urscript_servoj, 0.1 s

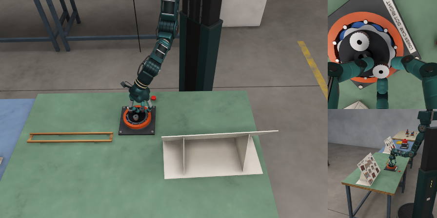R joints -32 11 81 -30 -66 -129, 453 177 878, -1 -1 -100, -97 23 1, 31, tips 0 -24 152, 21 12 152, -20 12 152. Torso joints 825. Base. Camera 882 886 1859, -40 -50 -77, -75 66 -4
servoj([-0.5655, 0.1977, 1.4208, -0.5254, -1.1596, -2.2533])
rq_move(202)
set_thumb([0.000, -0.024, 0.152])
set_index([0.021, 0.012, 0.152])
set_middle([-0.020, 0.012, 0.152])
set_torso([0.825])
set_base([0.000, 0.000, 0.0000])

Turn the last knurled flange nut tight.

servoj([-0.4994, 0.1473, 1.4866, -0.2702, -0.9890, -2.7058])
rq_move(201)
set_middle([-0.021, 0.012, 0.152])
set_base([0.000, 0.000, 0.0004])
